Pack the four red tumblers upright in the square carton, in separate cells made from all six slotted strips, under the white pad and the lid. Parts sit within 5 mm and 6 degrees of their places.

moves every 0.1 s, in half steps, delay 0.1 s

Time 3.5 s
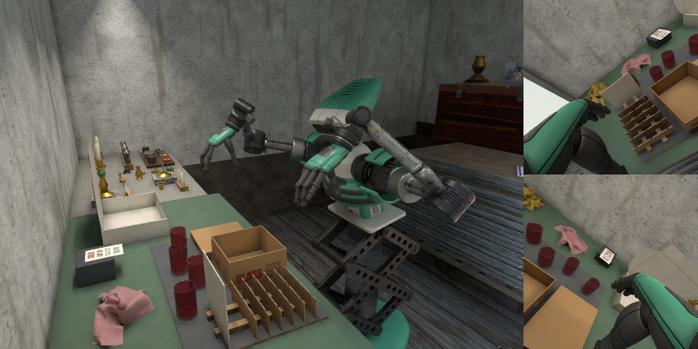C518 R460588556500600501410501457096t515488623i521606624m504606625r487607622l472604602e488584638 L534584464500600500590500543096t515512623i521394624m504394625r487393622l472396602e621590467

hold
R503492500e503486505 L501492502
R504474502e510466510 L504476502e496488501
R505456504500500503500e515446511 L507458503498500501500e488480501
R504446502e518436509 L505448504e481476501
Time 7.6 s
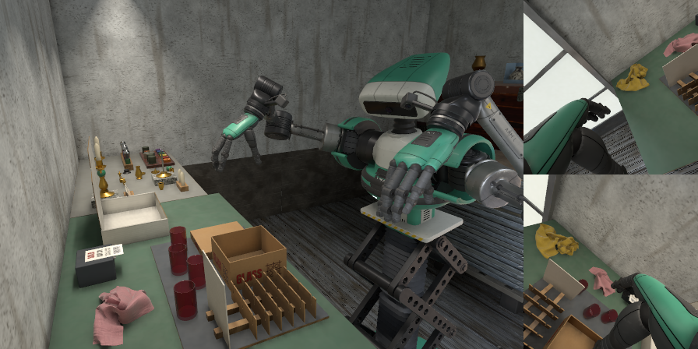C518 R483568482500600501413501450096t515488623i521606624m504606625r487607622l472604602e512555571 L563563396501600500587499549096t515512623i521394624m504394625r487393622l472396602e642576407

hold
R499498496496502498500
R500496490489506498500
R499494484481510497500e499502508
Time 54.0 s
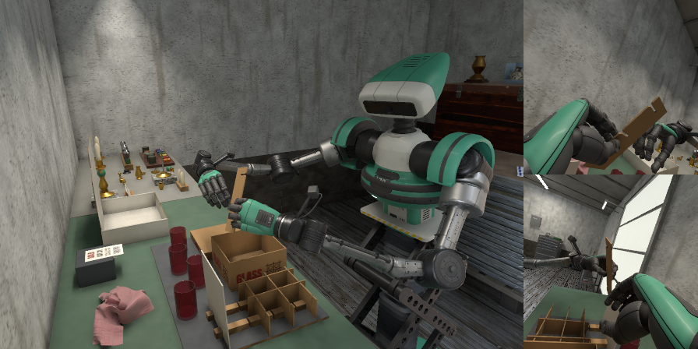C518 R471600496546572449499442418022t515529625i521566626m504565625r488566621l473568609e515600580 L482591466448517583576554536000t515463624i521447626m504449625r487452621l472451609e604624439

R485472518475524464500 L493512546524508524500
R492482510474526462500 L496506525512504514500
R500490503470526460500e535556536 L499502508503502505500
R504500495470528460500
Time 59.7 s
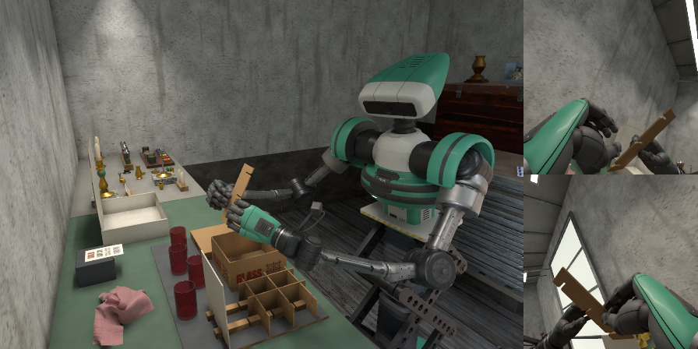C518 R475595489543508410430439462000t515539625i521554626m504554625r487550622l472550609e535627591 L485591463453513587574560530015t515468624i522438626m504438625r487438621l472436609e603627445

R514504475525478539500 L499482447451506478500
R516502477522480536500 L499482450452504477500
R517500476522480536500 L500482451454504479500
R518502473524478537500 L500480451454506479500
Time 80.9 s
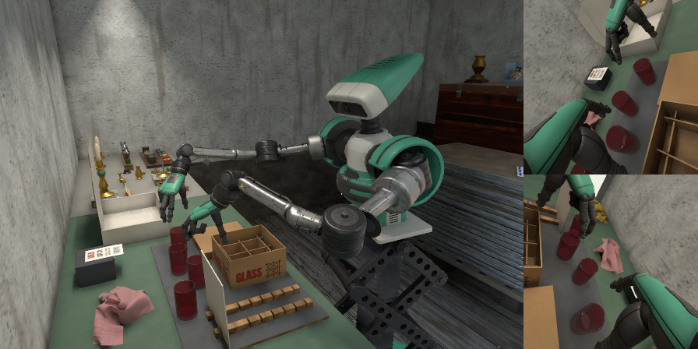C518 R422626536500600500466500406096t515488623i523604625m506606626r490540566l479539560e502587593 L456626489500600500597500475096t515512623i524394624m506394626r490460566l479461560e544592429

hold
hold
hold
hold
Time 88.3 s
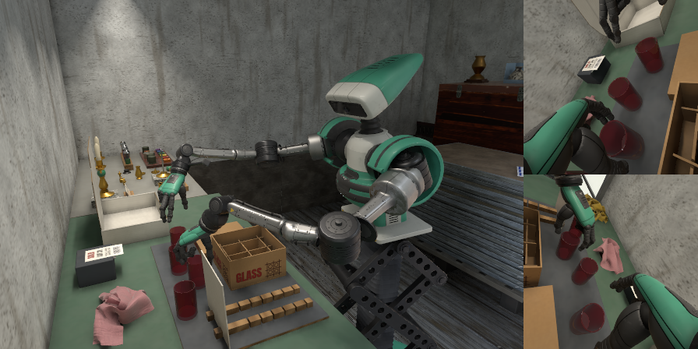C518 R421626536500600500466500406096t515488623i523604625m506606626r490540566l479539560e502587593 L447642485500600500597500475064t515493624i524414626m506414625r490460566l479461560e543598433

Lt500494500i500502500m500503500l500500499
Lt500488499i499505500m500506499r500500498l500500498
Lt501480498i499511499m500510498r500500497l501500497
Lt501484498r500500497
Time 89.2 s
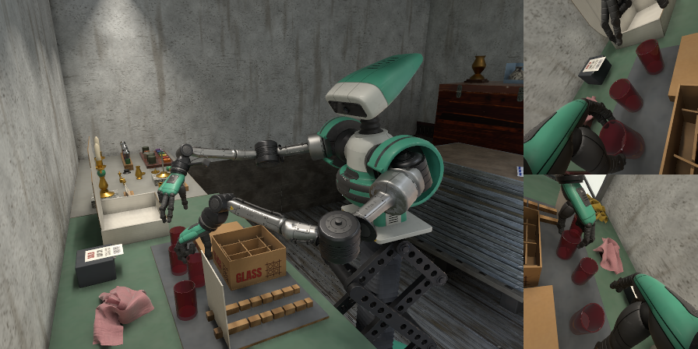C518 R421626536500600500466500406096t515488623i523604625m506606626r490540566l479539560e502587593 L447640485500600500597500475051t515485624i524420625m507420625r491460560l479460555e542598433

L509406503t501488499i499506500m500506499r500499498l500499498e493458490
L519410506t501489499e498464490
L538422513502504499500t501490499i499505500m500505499r499499499l500499499e506474484
L557432519502506499500r499499499l500499499
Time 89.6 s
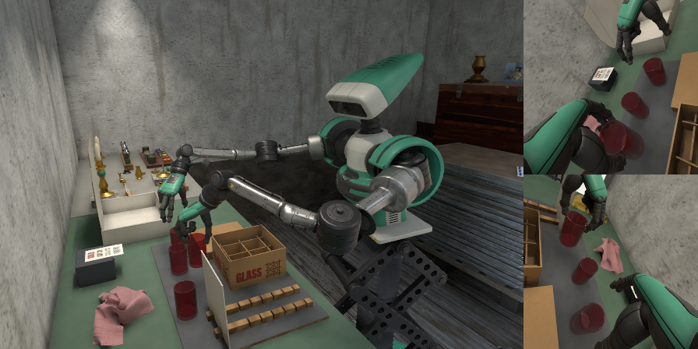C518 R421626536500600500466500406096t515488623i523604625m506606626r490540566l479539560e502587593 L448624485500600500597500475051t515486624i524419626m507420625r491460558l479460552e541590431

L575452523500506500500t501489499
L584470527500508500500t500488499i500506499r500499499l500499499
L588490529500508497500
L587508530500508497500
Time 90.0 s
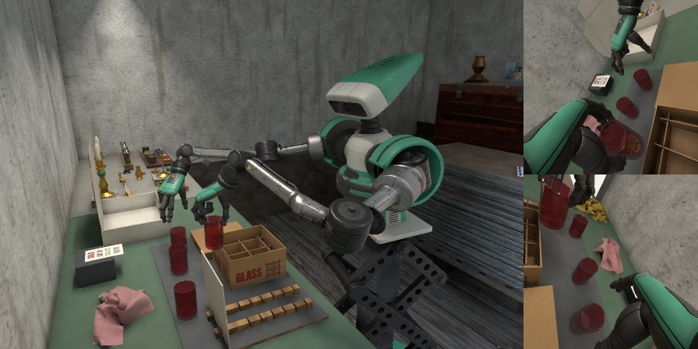C518 R421626536501600500466500406096t515488623i523604625m506606626r490540566l479539560e502587593 L461611489500600500596500471051t515486624i524419626m507420625r490459557l478459551e546588425

L573516525499508498500r500498499
L556514517499506498500e522502482
L531508510
L511504505502502499500
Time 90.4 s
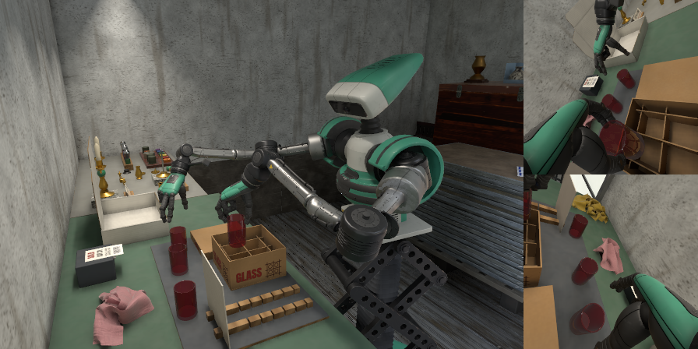C518 R421626536500600500466500406096t515488623i523604625m506606626r490540566l479539560e502587593 L479613494500600500594500466051t515486625i524420625m507420625r490457556l478458551e552589420

hold
L500498500
hold
hold
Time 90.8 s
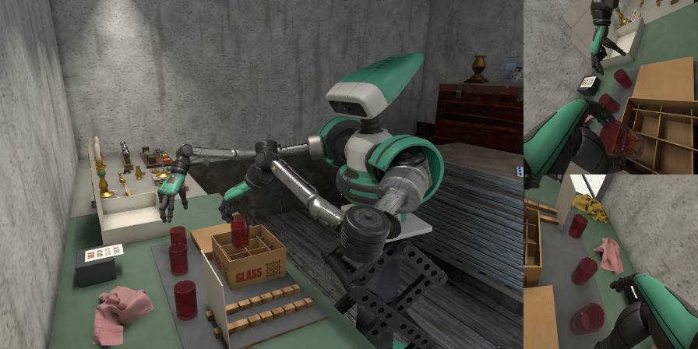C518 R421626536500600500466500406096t515488623i523604625m506606626r490540566l479539560e502587593 L481614495500600500594500465051t515486625i524420625m507420625r490457556l478458551e552589420

hold
Lt502489499i499505500
hold
hold
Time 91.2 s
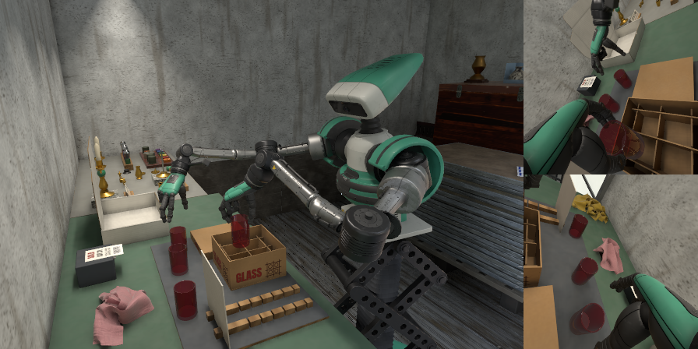C518 R421626536500600500466500406096t515488623i523604625m506606626r490540566l479539560e502587593 L481613495501600500594500465051t515486625i524420625m507420625r490457556l478458551e552589420

hold
Lt500488498i499506499m499506499
hold
hold
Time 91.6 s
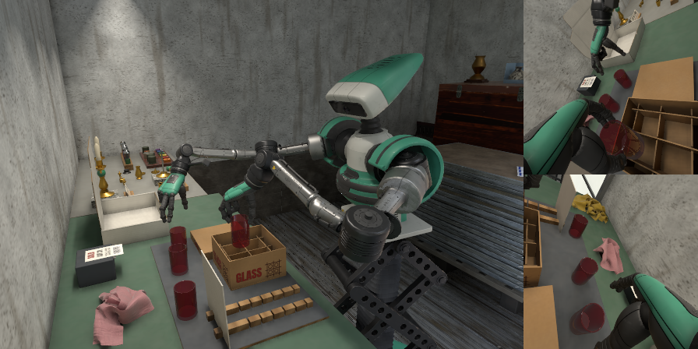C518 R421626536500600500466500406096t515488623i523604625m506606626r490540566l479539560e502587593 L481613495501600500594500465051t516486625i524419626m506420625r490457556l478458551e552589420

Lm500506499
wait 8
Lt499488499
hold
hold
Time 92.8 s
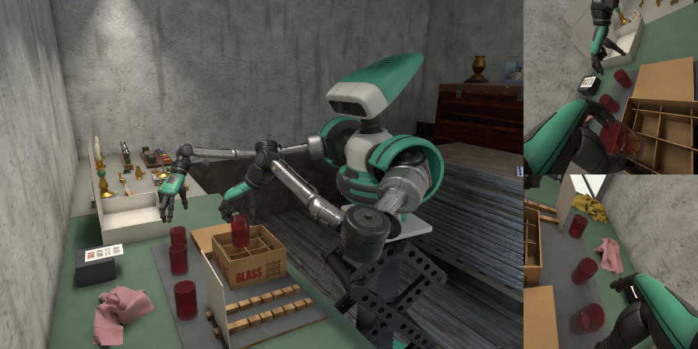C518 R421626536500600500466500406096t515487623i523604625m506606626r490540566l479539560e502587593 L481613495501600500594500465051t515486624i524419625m506420625r490457556l478458551e552589420

hold
hold
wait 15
R500522497t500508502i500497501m500497500 L503512500
R499546496t500510502i500491501m500491500 L503530500
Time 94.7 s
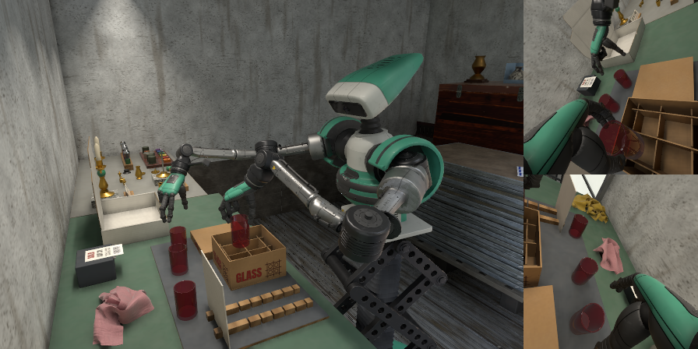C518 R421626536500600500466500406096t515488623i523604625m506606626r490540566l479539560e502587593 L481614495500600501594500465051t515486624i523420625m506420625r490457556l478458551e552589420

R498562494500500497500t500509501i501489500m500489500 L503550500
R498562494t500505500m500489500 L503560500501500502500
R499548496t500503500i500497498m500496500 L503568500
R500532500t500506500i500501499m500494500 L502570499
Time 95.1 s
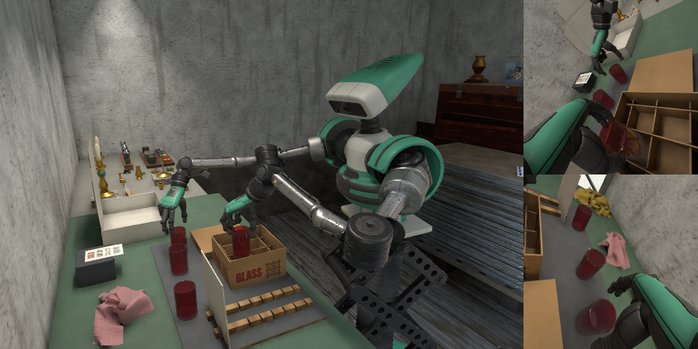C518 R421639535502600500466501406080t515498624i524592626m506594626r490540566l479539560e502591590 L481625495500600501594500465051t514486624i524420625m506420625r490457556l478458551e555593419

R501514502t500511500i500495500m500490500 L502566499
Rt500511500i500489500m500488500 L503558500
Rt500511500i500488500m500489500 L500540500
Rt500503500i500495500m500495500 L500524500t501491499i500504500m500504499e502502499
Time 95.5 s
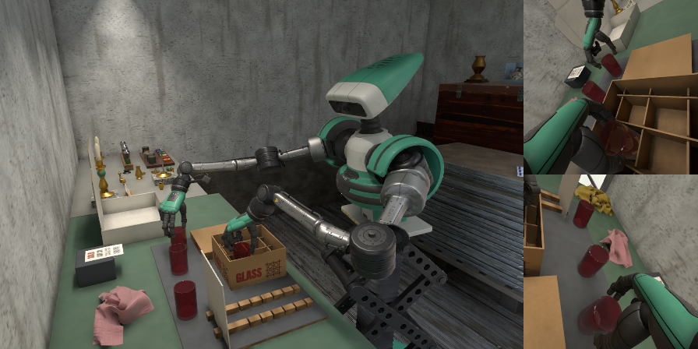C518 R421642535502600500466501406060t515509625i524584625m506583626r490540566l479539560e503593589 L481639495500600501594500465051t514486624i523420625m506420625r490457556l478458551e558599419

Rt500503500i500496500m500499500 L500510500t500497500i500501500m500501500
Ri500498500m500498499 Lt500501500i500499500m500499500
Rt500509500i500495500m500495499r500500498l500500498 Lt500501500i500499500m500499500
Rt501515498i499493499m500491498r500500497 Lt500502500i500498500m500498500
Rt501516498i499492499r500500497l501500497 Lt500502500i500497500m500498500
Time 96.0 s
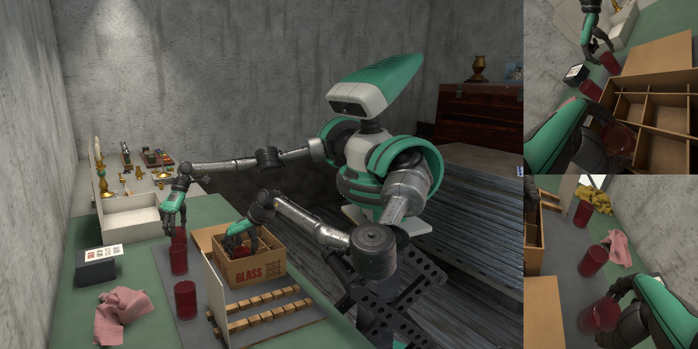C518 R421642535502600500466501406053t515512625i524580626m506580625r490540565l479539559e503593589 L481641495500600501594501465054t515488624i524418625m506419625r490457556l478458551e558599419

Rt501518497i499490499m500490498r500500497 Lt500502500m500498500
Rt501516498r500500497l501501497 Lt500502500i500499500r500501502l500501501
Rt501514498i499491499r500500497 Lr500502504l500502504
Rt501513498i499493499m500492498r500500497l500500498 Li500501500r500503505l501503504
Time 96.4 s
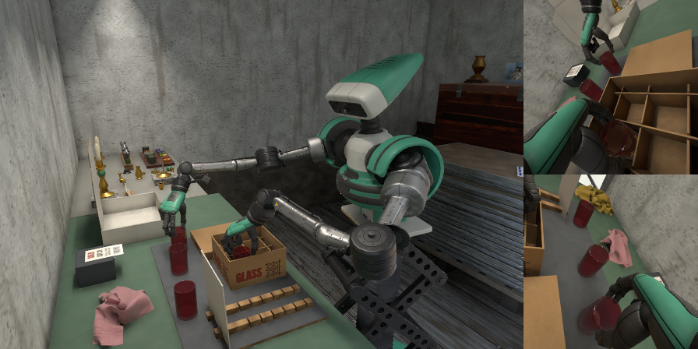C518 R421642535502600500466501406051t515514625i524579625m506579625r490540561l479539556e503593589 L481641495500600501594501465059t515490625i524416625m506416625r490457556l478458551e558599419

R500496500t501511499m500493499r500501497l500500498 L503496500r500501506l501501505
R500486500t501511499i500495499m500494499l500500498 L503484500
R502470499t500510499r500501498l500501498 L500466500t500503500i500497500m500497500r500500504l500500503
R503442498m501495499 L500444500t500507500i500492500m500492500
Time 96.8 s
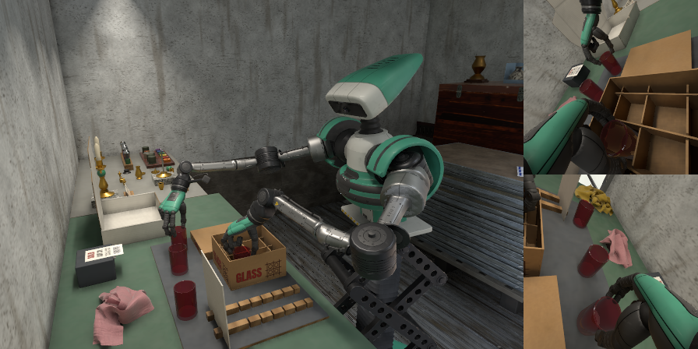C518 R421641535502600500466501406051t515512624i524579625m506578625r490541558l479540553e503593589 L481640495500600501594500465059t515490625i524416625m506416625r490459563l479461557e558599419

R511418495r499501499l500501499 L497434500i500493500r500500502l500500502
R533412484t500510499i499496500m500495499l500501499 L480454492500504500500
R556420476e505492550 L457482481500508500500r500500501
R572430467t501510499r500502499e508494550 L434496468500512500500
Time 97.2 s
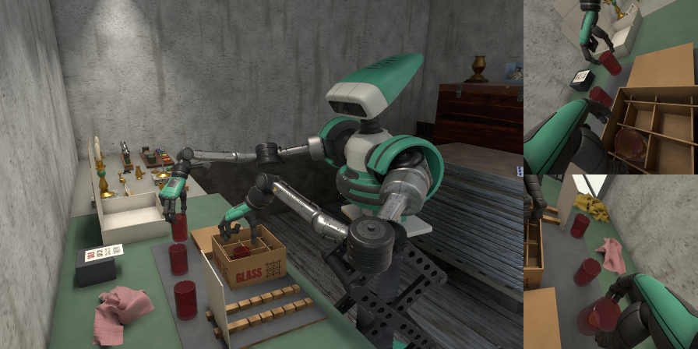C518 R424626533501600500466500406052t515512624i524579625m506578625r490541557l478541552e502589594 L479629494500600501593501464073t515497625i524409625m506409625r490459565l478461559e556595419

R580438464 L418500460500516500500
R585448461 L411500457500518500500
R587460461 L410500455498516501500
R591474459 L410498455498516501500
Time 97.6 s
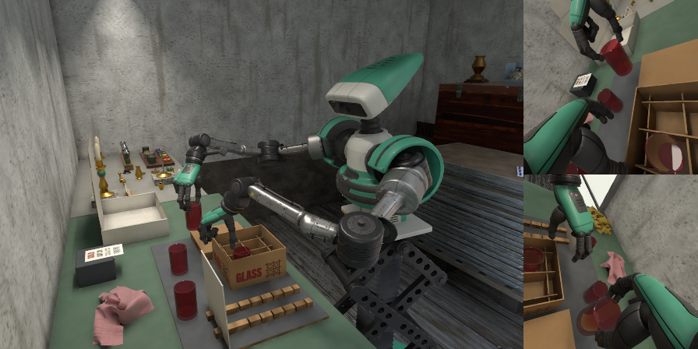C518 R440613526501600500466501406052t515512624i524579625m506578625r490543556l478542551e504589603 L463629487501600501589500454074t515497625i524409625m506409625r490460566l478461559e550594423

R592488458 L412498454498518501500
R594502456 L424500451498518501500
R592510458500502500500e505508511 L438500443500516503500
R580512464 L463502436501514502500
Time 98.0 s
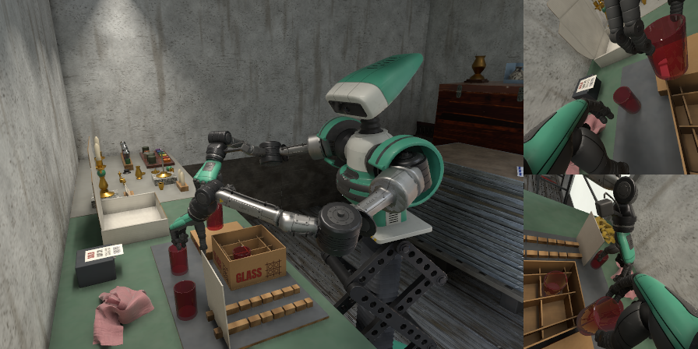C518 R457610518501600500466500406052t515512624i524579625m506578625r490543556l478542551e506591607 L446628478501600500583499444074t515497625i524409625m506409625r490460566l478461559e541592433

R559506473 L488502430498512501500
R533504484 L514502422498512501500
L530502418498512501500e528498463
L534504430500510500500e528498463
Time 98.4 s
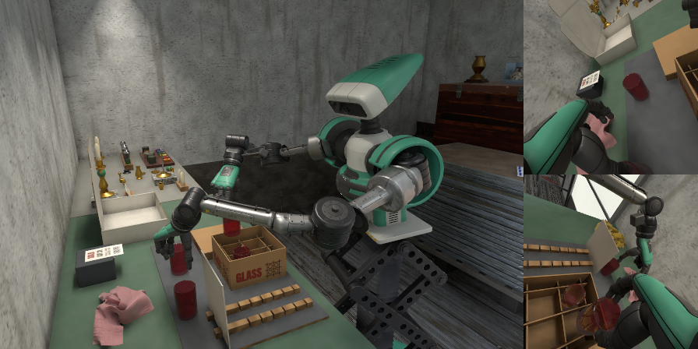C518 R473613511501600500465500406052t515512624i524579625m506578625r490543556l478542551e506592608 L440629462501600500576500434074t515497625i524409625m506408625r490460566l478461559e539590434

L527502447500506500500
L515502473
L504498492
L500498500
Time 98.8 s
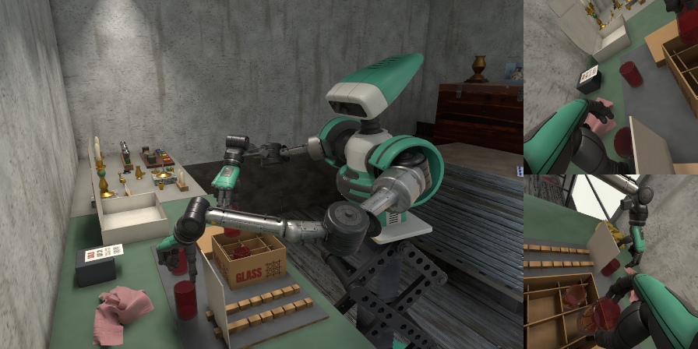C518 R473613510501600500465501406052t515512624i524579625m506578625r490543556l478542551e506592608 L446630450500600500572500431074t515497625i524409625m506408625r490460566l478461559e544590428

hold
L500502500
R502510499 L500516500500502500500
R504524499 L501532502
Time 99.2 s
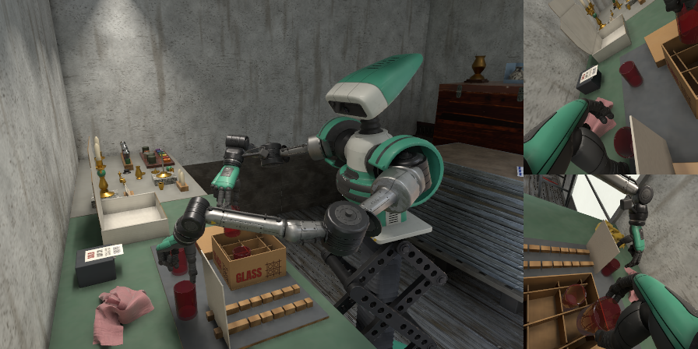C518 R473613510501600500465501406052t515512624i524579625m506578625r490543556l478542551e506592608 L446630450500600500572500431074t515497625i524409625m506408625r490460566l478461559e544590428

R504540499499498498500 L500542503
R503548498 L500546503
R504556499 L501538502
R503558500 L503526500t500498500i500503500m500503500
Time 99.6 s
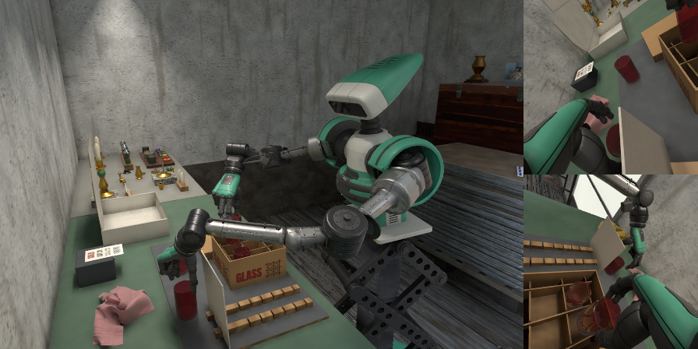C518 R474621510502600500466500406052t515512624i524579625m506578625r490543556l478542551e508596608 L445638451500600500572500430074t515497625i524409625m506408625r490460566l478461559e544594429

R501560502 L501512502t500492500i500508500m500508500
R500558500 Lt500489500i500512500m500512500
R500552500 L500500500t500498500i500501500m500503500
R501544502 Lt501495500i500502500m500502500r500500499
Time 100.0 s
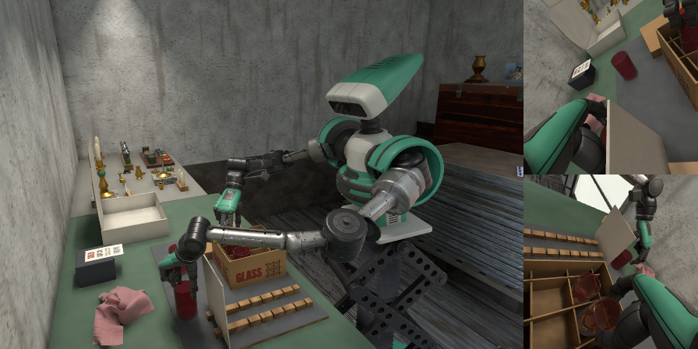C518 R474632510502600499466500406052t515512624i524579625m506578625r490543556l478542551e510601610 L446642451500600500572500430064t515493625i524414625m506414625r490460566l478461559e544595430

R501530502 Lt501489499i499506500m500505499r500500497l501500498
R502516499t500508500m500496500 Lt501482498i499511499m500509498
R502508499t500503500i500499500m500499500 Lr500500497l501500497
Rt500499500i500501500m500501500 Lt501483498i499511499m500509499r500500497
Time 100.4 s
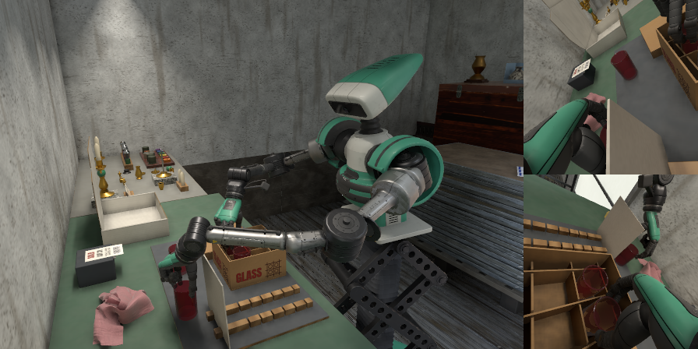C518 R474641510502600499466500406052t515512624i524579625m506579626r490543556l478542551e512604610 L446642451501600500572500430051t515486624i524419626m506420625r490460564l479461558e544595430

Rt500499500i500502500 Ll500500498
Rt500498500i500502500m500502500 Lm500508499r500500497l500500498
Rt500498500i500503500m500503500 Lt501485498i500508499m500506499l500500498
Rt500498500 Lt501487498i500507499m500505499r500500497l500499498
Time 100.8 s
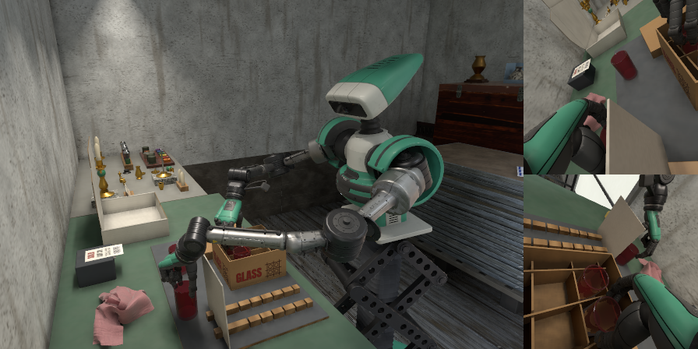C518 R474641510502600499466500406056t515510624i524581625m506581626r490543556l478542551e512604610 L446642451500600500572500430050t515486625i523420626m506421625r491460560l479461555e544595430

Rt500499500i500502500m500503500r500499502l500499502 Lt500489498i500506499m500504499l500499498
Rr500498506l500499503 L500496500t500490499r499499498l500499498
Rt500501500r500499504l501497504 L500486500t500491499i499505499m500503499l500499498
R500496500r500497504l501499505 L501468502
R500482500r500498504 L500436500t501490499i499505500r500499499l500499499
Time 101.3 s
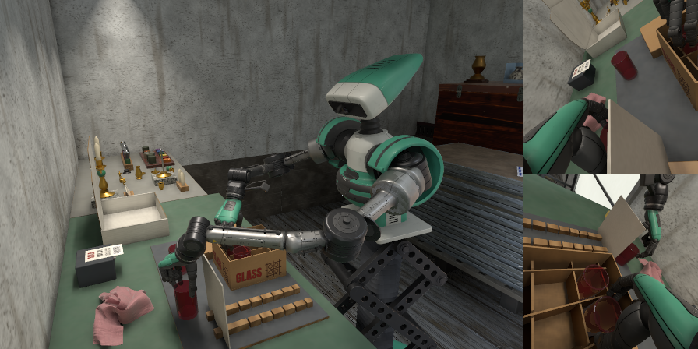C518 R474641510502600499466500406060t515509624i524583625m506584626r490541560l478540554e512604610 L445641451501600500572500430051t515487624i524420625m506421625r490459557l478459552e544595430

R501464502t500497500i500503500m500503500 L500406500t501488499i499506500m500504500
R501444502t500493500i500508500m500507500l500500502e487474499 L500392503t501487499i499507500m500505500r500499499e491452494
R497434500r500500502e485468496 L499394508502498499500i500508499m500506499r500498499e487450499
R478454496 L488414525502494499500
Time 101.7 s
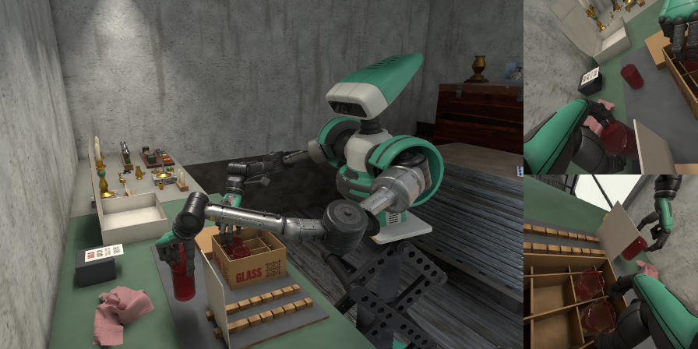C518 R474634510502600499466500406065t515507625i524587625m506587626r490539564l479540558e511602610 L445624451500600500572500430051t515486624i524420626m506420626r490458556l478458551e543588428

R454484490r500501501 L480442545500490500500t501489499m500505499
R426502485r500501501 L486472561500488500500t501490499i499506500
R407502482 L501490568500486500500m500504499
R401502481 L533502572500484500500
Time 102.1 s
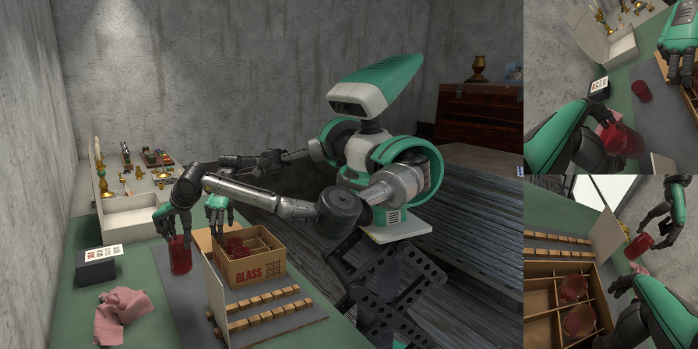C518 R464629508502600500466500406074t515503624i524591625m506591626r490540566l478539559e507598604 L443611460501600500576500435051t515487625i524420625m506421625r490457556l478458551e539582431

R401502481501498502500 L566504574500484500500t500491499
R401500481 L588504570500484500500e548514454
R403500480 L592502565500484500500e546506458
R420502483 L592502562502486499500e539504465
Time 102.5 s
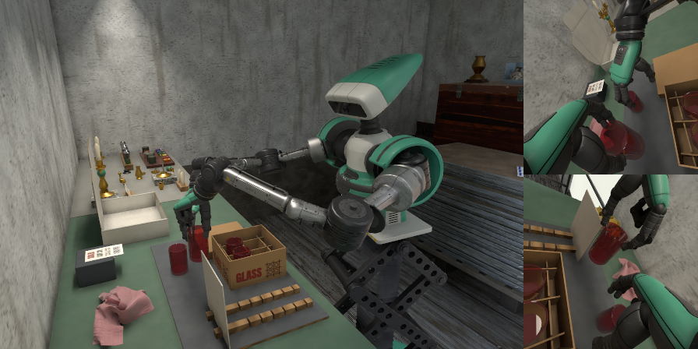C518 R443630504503600500467501406074t515503624i524591625m506591626r490540566l478539559e503594588 L455612475500600500583500445051t515487625i524420626m506421625r490457556l478458551e546586424

R440504488 L591504561502486499500t501489499
R467500494 L591504561502486499500
L592502562502486499500
L591502564499488498500
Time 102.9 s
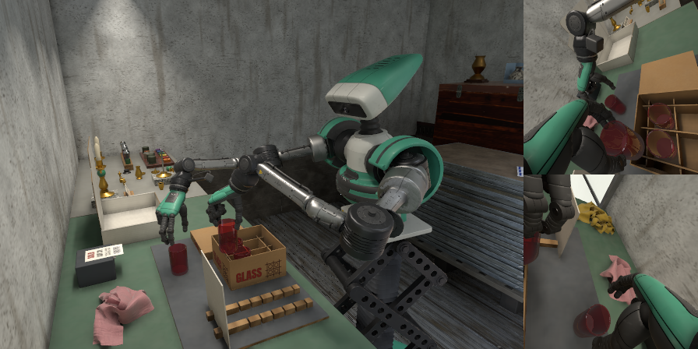C518 R429630502502600500467501406074t515503624i524591625m506591626r490540566l478539559e502587573 L474613487500600500589500454051t515487624i524420626m506421625r490457556l478458551e554587418

L588504560499488498500
L572502550500488497500
L552502537502492499500
L529500521500496500500e497494502
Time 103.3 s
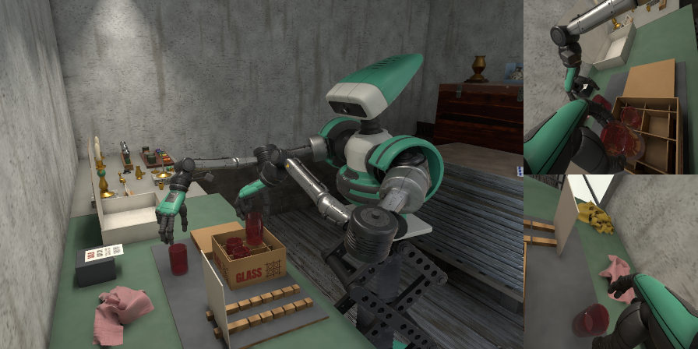C518 R429630502502600500467501406074t515503624i524591625m506591626r490540566l478539559e502587573 L493613499500600500593500463051t515487625i524420626m506421625r490457556l478458551e555588417

R500500500
hold
hold
hold
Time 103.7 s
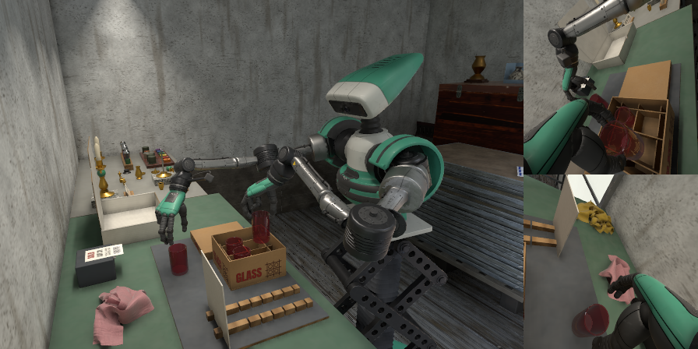C518 R429630502501600500467501406074t515503624i524591625m506591626r490540566l478539559e502587573 L497613502500600500594500465051t515487625i524420626m506421625r490457556l478458551e554587418

hold
R500498503
hold
hold
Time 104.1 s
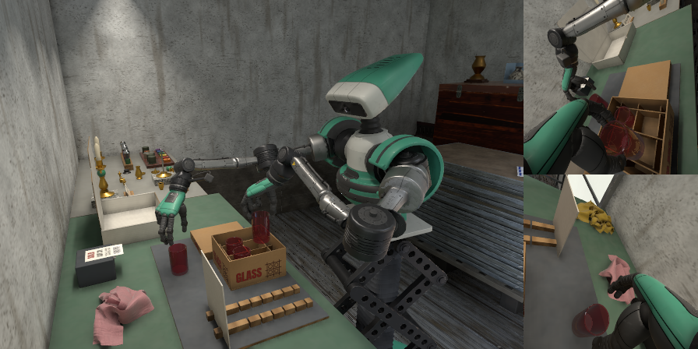C518 R429630502501600500467501406074t515503624i524591625m506591626r490540566l478539559e502587573 L496614502500600500593500464051t515487625i524420626m506421625r490457556l478458551e554587418

hold
R498514501 L502514499502500499500
R496532501 L502530499
R497544500 L500548500
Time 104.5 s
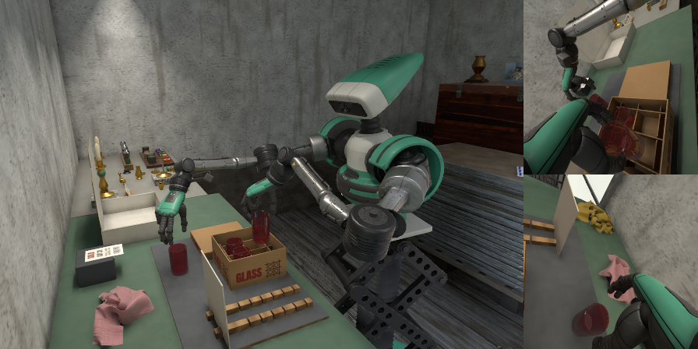C518 R429631502501600500467501406074t515503624i524591625m506591626r490540566l478539559e502587573 L497615502501600501593500464051t515487625i524420626m506421625r490457556l478458551e555588418

R500546500 L500562500503498500500
R500538500 L502568499
R500526500t500502500i500497500m500497500 L503570500
R500510500t500508500i500492500m500492500 L503564500t500490499m500503500
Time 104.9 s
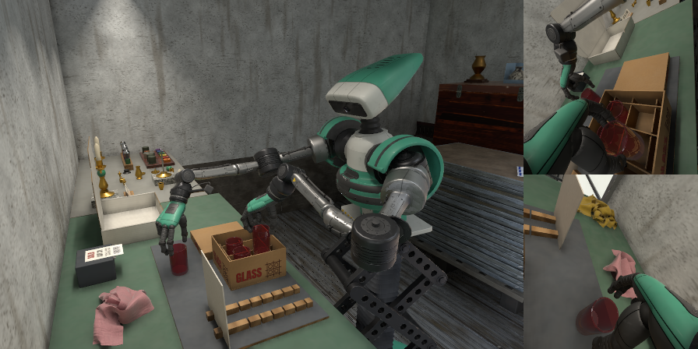C518 R428640502502600500467501406074t515503624i524591625m506591626r490540566l478539559e503591571 L497627502501600502594500465051t515487625i524420626m506421625r490457556l478458551e558594417

Rt500512500i500488500m500488500 L502558499
R501500502t500501500i500499500m500499500 L500540500
Rt500505500i500497500m500497499r500500499 L500524500t500492499i500504499
Rt501512499i499494500m500495499r500500497l501500498 L501510502t500497500i500501500m500501500
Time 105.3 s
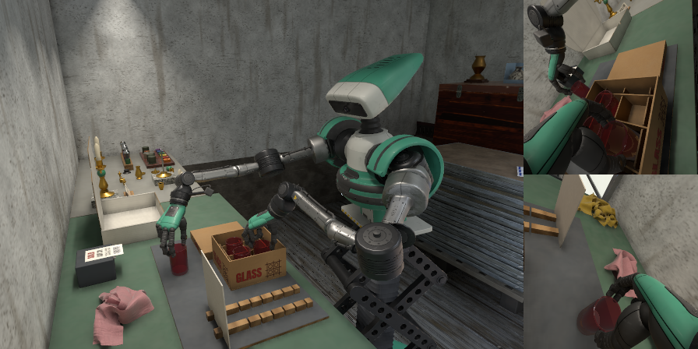C518 R428642502501600500467501406056t515511625i524582625m506582626r490540566l478539559e503591570 L497640502501600502594500465051t515487624i524420626m506421626r490457556l478458551e561599417

Rt501519498i499489499m500490498 Lt500501500i500499500m500499500
Rr500500497l501500497 Lt500502500i500499500
Rt501517498i499490499m500490499r500500497 Lt500502500i500498500m500498500
Rr500500497l501500498 Lt500502500i500498500m500497500
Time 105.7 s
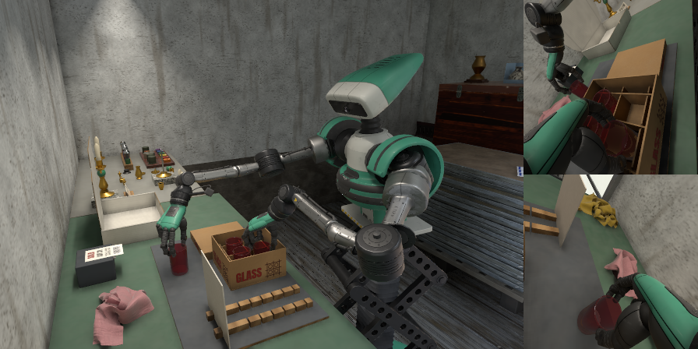C518 R428642503501600500467501406051t515514624i524580625m506580625r490540564l479539557e503591570 L497641502500600502594500465054t515488624i524419626m506420626r490457556l478458551e561599417

Ri499491499m500492498r500500497l500500498 Lt500502500i500497500
R500498500t500515498i500493499m500493498r500500497l500500498 Li500498500m500498500r500502504l500501503
Rt500513498i500494499m500495498l500500498 Lr500501503
Rt500511498i500495499m500495499r500501497l500501498 Lr500502507l501502506
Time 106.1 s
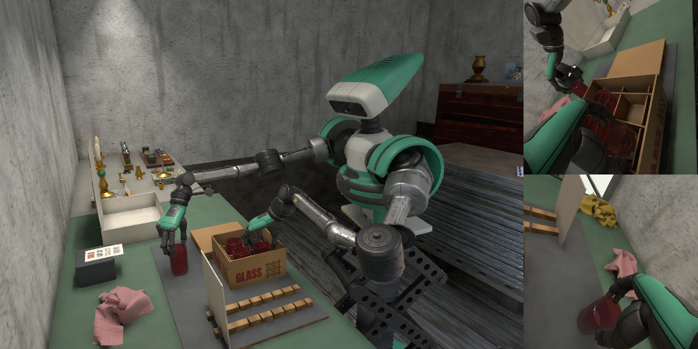C518 R428642502501600500467501406051t515514625i524579625m506579625r490540560l479540554e503591570 L497641502501600502594500465059t515490624i524416626m506417626r490457557l478458551e561599417

R500496500t500510499l500501498 L500496500r500501504l500501503
R500486500i499495500 L500484500r500500504l500500503
R500470500t500511499r499501499l500501499 L500466500t500503500i500497500m500497500r500500502l500500502e491480497
R500438500 L500444500t500507500i500493500m500492500r500500502
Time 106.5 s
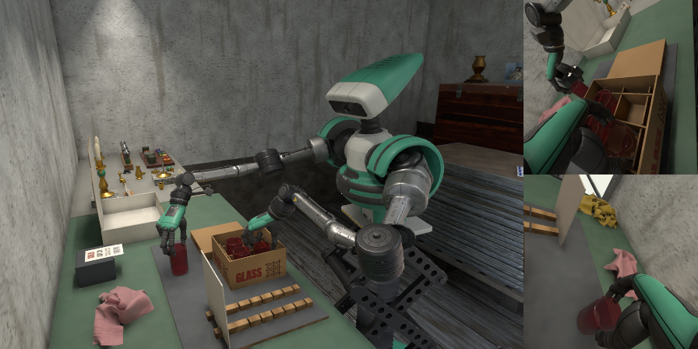C518 R428641502502600500467501406051t515513624i524579625m506579625r490541557l479540552e503591570 L497640502501600502594500465059t515490624i524416626m506416626r490459563l478460557e561599417

R503410500 L499432496r500500502
R512402504t501512498r500502499 L491446480500492500500r500500502l501500501
R527412508e491478543 L481470455499484498500t500497500i499502500m500504500r500501502l501501501
R550430512e494496568 L470478429499476498500t500490500i499508500m500510500r500501501
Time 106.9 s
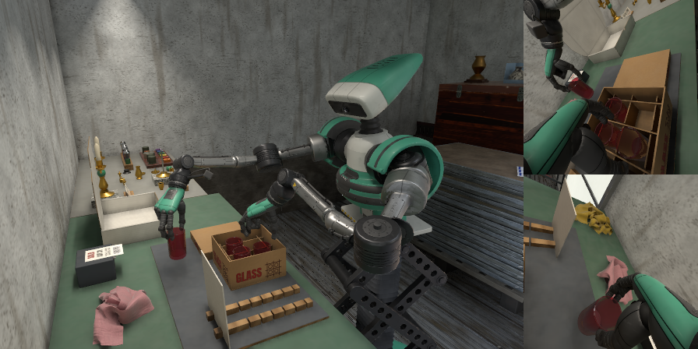C518 R429625503501600500467501406051t515513624i524580626m506579625r490542556l478541551e502586574 L496628500500600502594500467073t515497624i524409626m506409626r490459565l478460558e559593416

R571448518e500512583 L461472413499468498500t500488500i500510500m500512500
R588464524t501511499e506520586 L458470405499466498500t500489500i500510500m500512500
R596468526e511516582 L457470403499466498500t500490500i500511500m500513500
R602476527499502498500 L459470402499464498500t500491500i500512500m500513500
